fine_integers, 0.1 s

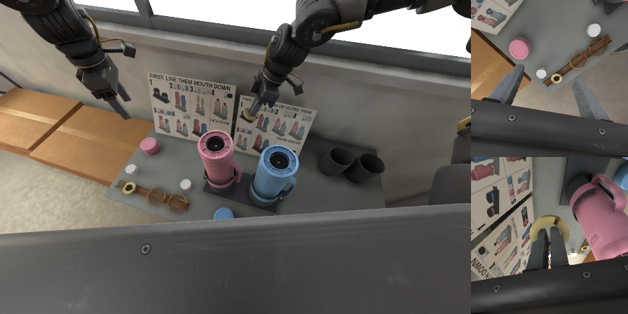R 509 -86 305, -3 34 -94, -100 5 5, 5. L 500 299 361, 0 0 -100, -96 -27 0, 70. Base. Camera 116 -4 693, 49 -3 -87, -6 -100 0
50864,-8619,30489,-19929,21085,4005,532,50014,29942,36144,25039,-18958,-57,7019,0,0,0

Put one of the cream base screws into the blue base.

51599,-5418,32542,-24312,16587,2407,1100,50017,29953,36140,25032,-18952,-47,7019,22,0,-4
